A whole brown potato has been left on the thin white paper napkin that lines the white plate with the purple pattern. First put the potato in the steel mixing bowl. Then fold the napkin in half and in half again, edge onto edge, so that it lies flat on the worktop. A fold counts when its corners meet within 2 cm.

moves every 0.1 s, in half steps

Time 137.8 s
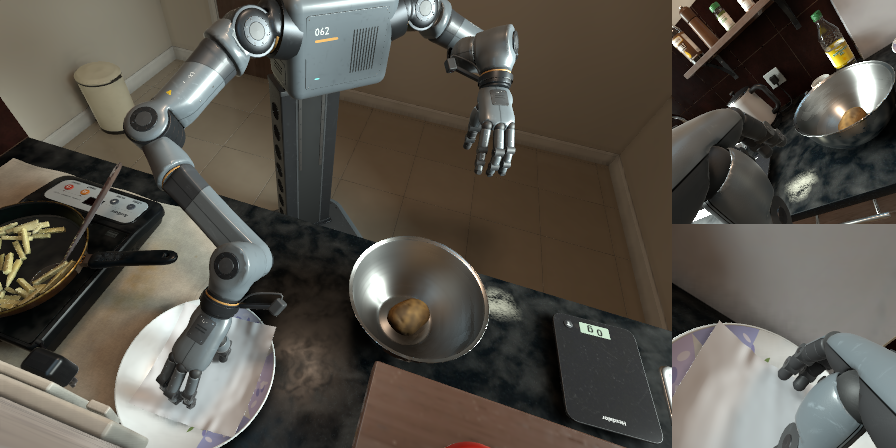C551 R456667297490598483452480415075t517502624i528593625m506593624r483593621e417615399 L583617398499597474501526597096t517513622i529394623m506393625r482393621e624616505

R513500506
R510482506
R513462506497500499500t501498499
R530454519493500500500t500500499e491486501
R552460537488500500500t499501500e494494501
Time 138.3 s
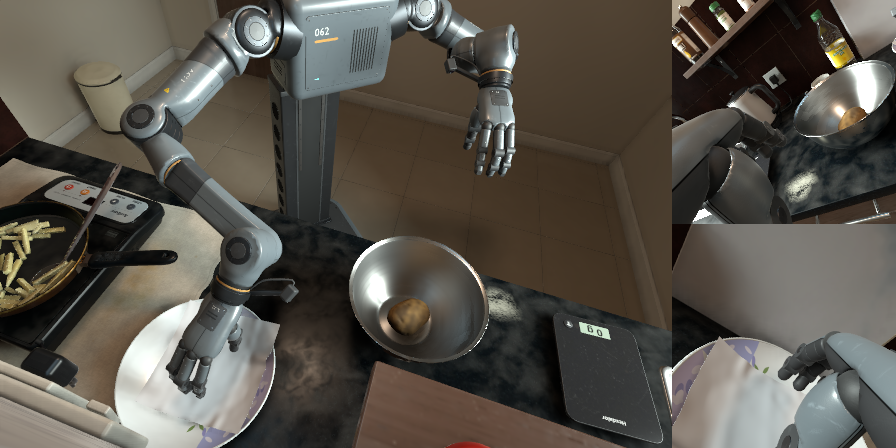C551 R461659300490597479452477415077t518499623i528593625m506593624r483593621e417613399 L583617397499597474501526597096t517513622i529394623m506393625r482393621e624616505

R570462551484498500500e499504503
R582466560484498500500e507512500
R587468564481498500500
R585472568481496500500
R574488574478496502500
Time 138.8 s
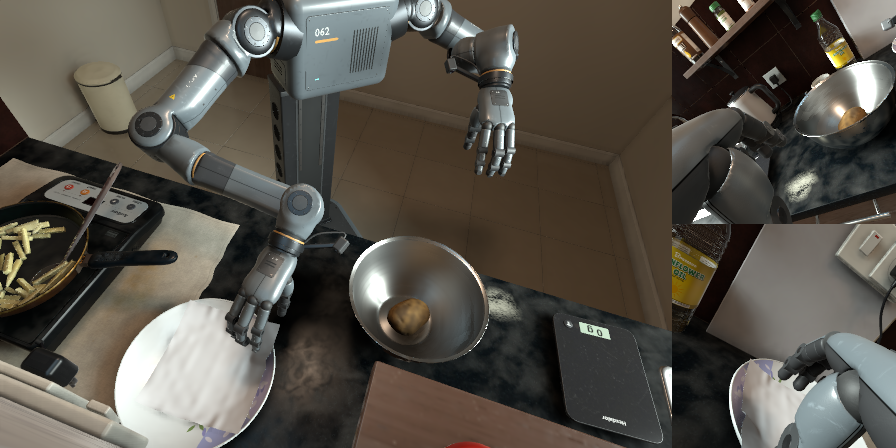C551 R483651317491592462454462420077t517500624i528593625m506593624r483593621e419617399 L583617398499597474501526597096t517513622i529394623m506393625r482393621e624616505

R566502579476496503500e517530506
R557516585474494504500e514528508
R550522584473494505500
R540522571477496504500
R529516553485496502500
